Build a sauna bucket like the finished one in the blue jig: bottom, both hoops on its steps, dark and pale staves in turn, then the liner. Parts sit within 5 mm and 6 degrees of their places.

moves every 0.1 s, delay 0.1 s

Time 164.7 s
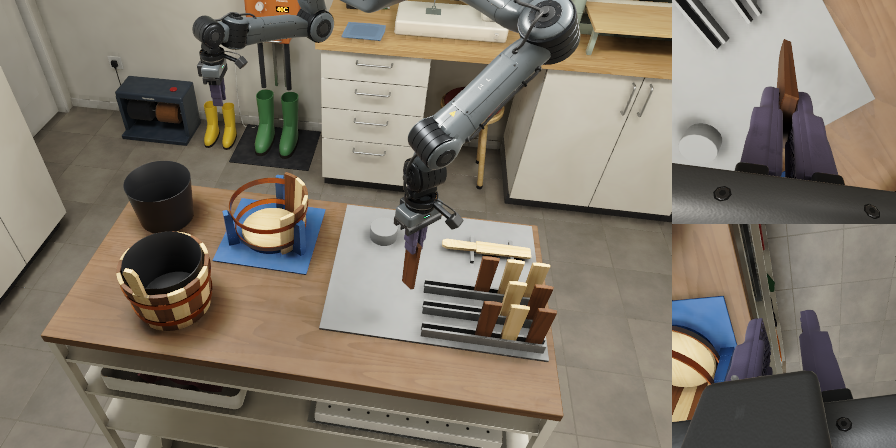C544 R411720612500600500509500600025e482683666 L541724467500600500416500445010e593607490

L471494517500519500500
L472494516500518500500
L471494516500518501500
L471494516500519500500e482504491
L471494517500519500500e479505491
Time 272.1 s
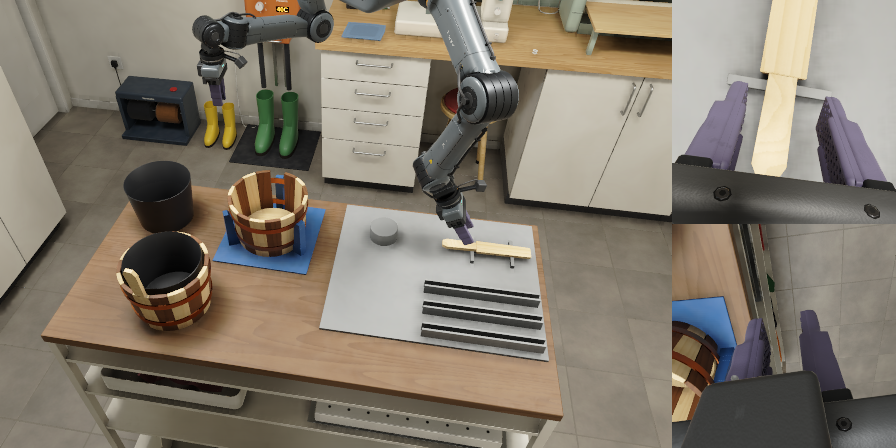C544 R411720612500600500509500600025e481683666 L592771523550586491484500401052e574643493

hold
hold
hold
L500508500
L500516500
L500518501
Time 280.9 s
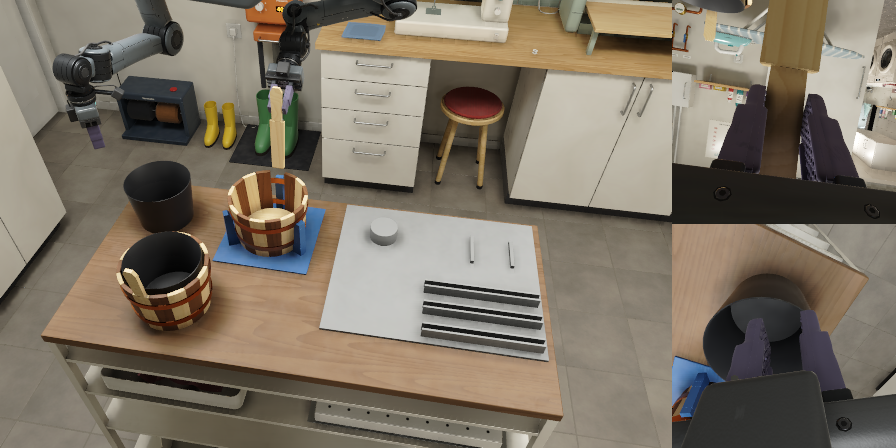C544 R338720558500600500457500590025e371682640 L459699567483542411598500482028e540645624

hold
hold
L496500503500500499500
L493502506e492499513
L495511504500500499500e492498514
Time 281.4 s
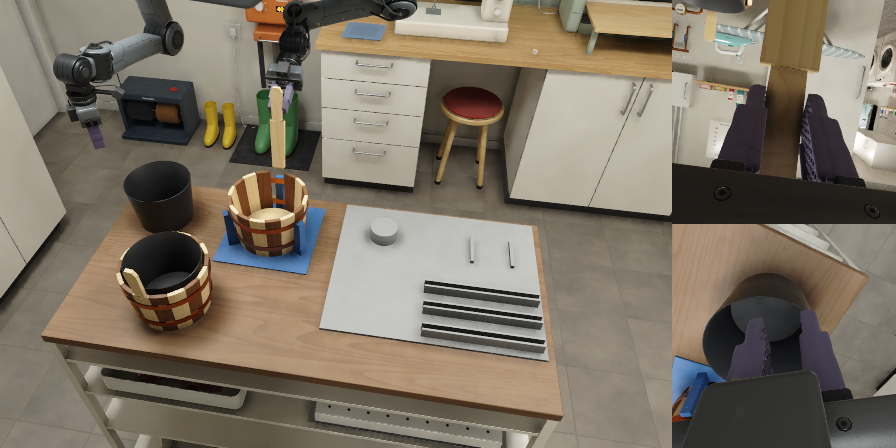C544 R338720558500600500457500590025e371682641 L459699567483542411598499481028e539646624

L499520499e492503507
L500525495
L499527495
L499531496
L499536497
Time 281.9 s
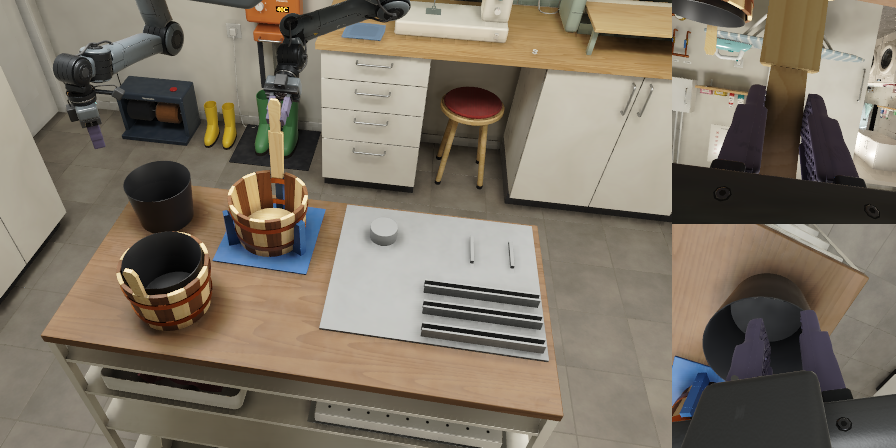C544 R338720558500600500457500590025e371683641 L457709567484542411598498481028e534648627

L499539497
L500537498
L500530499
L500521499
L500516500
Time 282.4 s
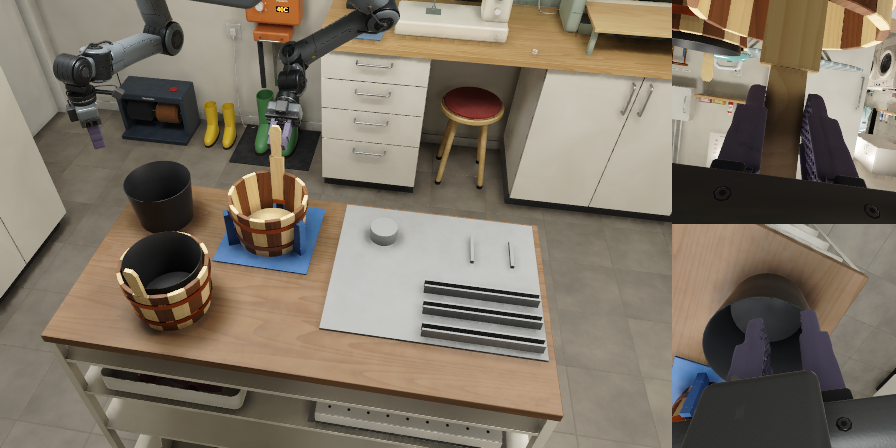C544 R338720558500600500457500590025e370683641 L457729566484542411598498481028e527656627

L500514500501500500500
L500514499
L500515499
L499515499
L499513499
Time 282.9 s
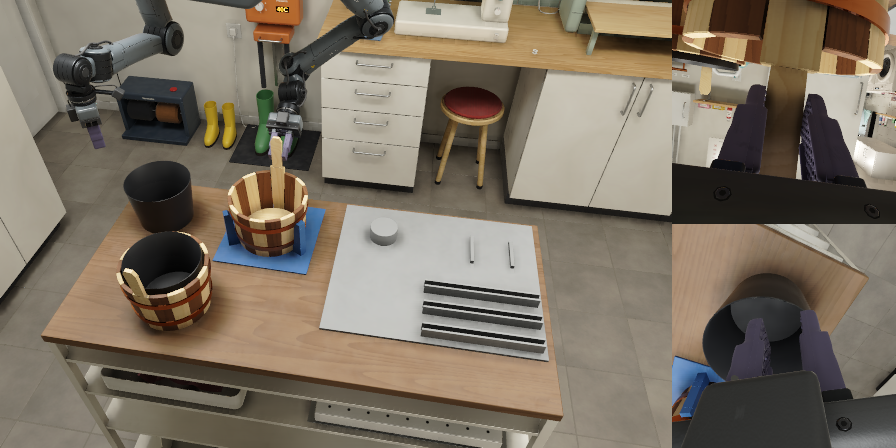C544 R338720558500600500457500590025e371683641 L457737565484542411598499481028e523659626

L500507499
hold
hold
R502502502500500500505 L500500500500500500524
R505505505499499500500 L500499502
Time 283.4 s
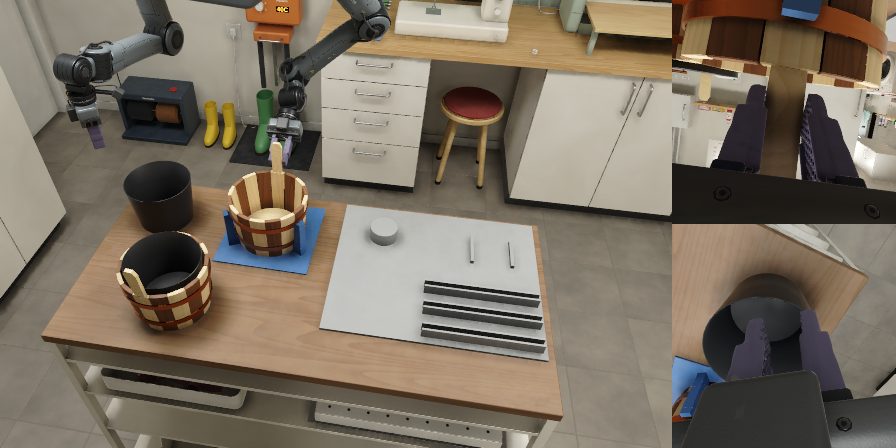C544 R338720558500600500457500590025e371683641 L457741565484543411598499481028e522660626

R508510509499498499500 L502495510e503497501
R511514512499497499500 L504491520
R515517515498496499500 L508485534502500499500
R517520519498496499500 L514480547505500499500
R517521517498496499500 L526479536510500498500
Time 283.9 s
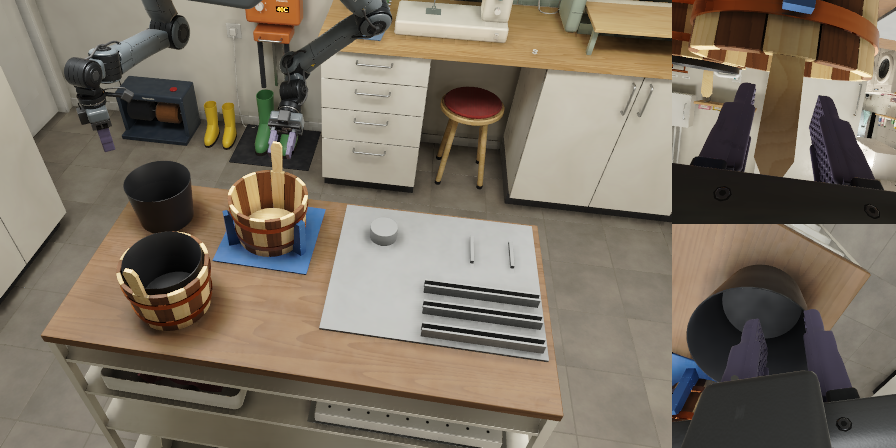C544 R343726563501600498453502588030e375680648 L458737573484544412598499481049e524657629

R516520515498496499500 L537480524515500497500
R518521516498496499500 L545482516518500496500
R517521516498496499500 L548484512518500496500e547460471
R515522515498496499500 L548484509518500497500e544465457
R514523513498496498500 L548484508518500497500e540468446
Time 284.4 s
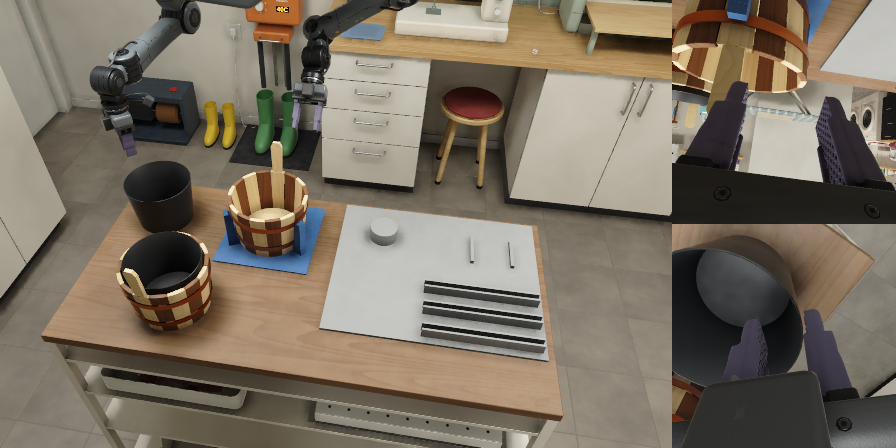C544 R352738573503600495446506584030e382674660 L479726587487568427598499481052e545636624

R510522510498496499500 L549484508518500496500e535471434
R506521506499497499500 L547485507518499496500e526474430
R502516503 L537488505514499497500e516478441
R501510500 L527491504509500498500e508484458
L514496503505500499500e503492477
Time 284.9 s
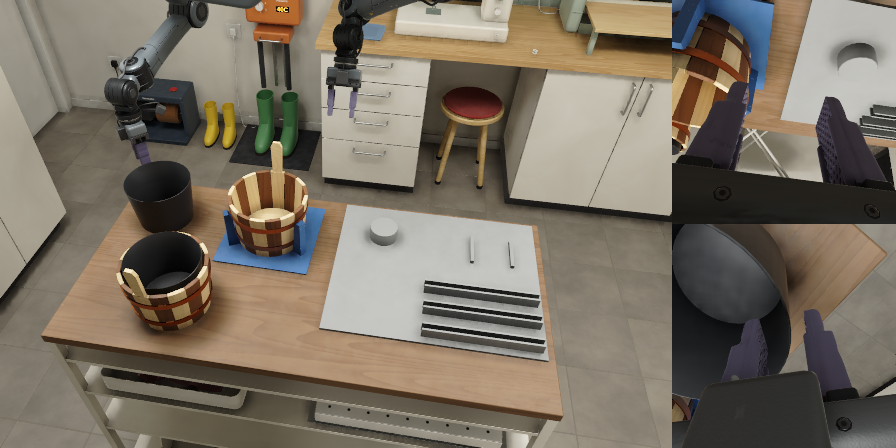C544 R357749577506600492442510581030e387671662 L503718592491588453598500481052e562621591

R499501500
hold
L500500500
R500500500
R499504501
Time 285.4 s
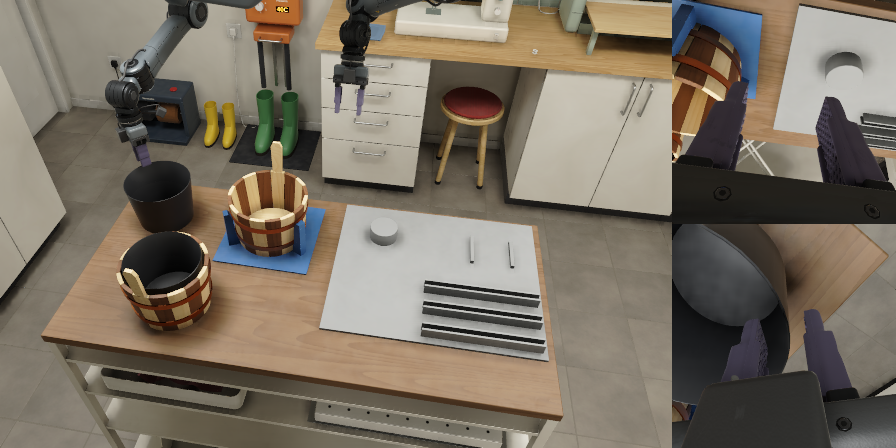C544 R357750577506600492442510581030e387672662 L507717593492590457598500481052e563618585

R499509502
R500512501
R500511499
R500507499
hold
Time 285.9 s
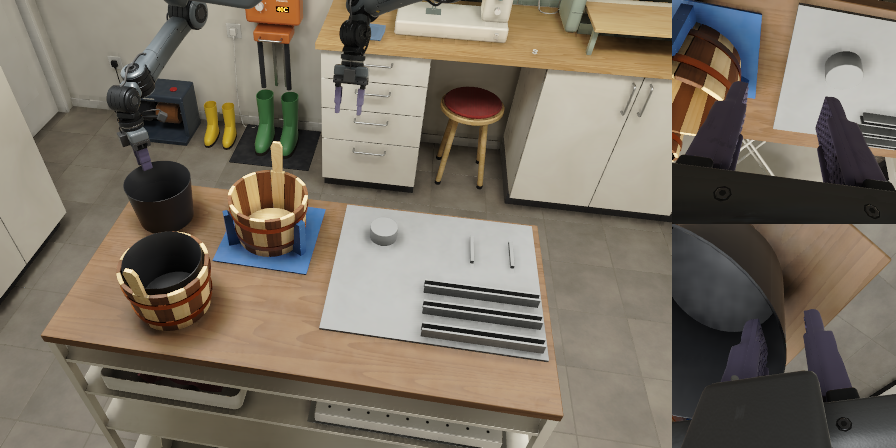C544 R356755578506600493442510581030e386672661 L507717592492590457598500481052e563618585

hold
hold
hold
R500500500500500500470
hold
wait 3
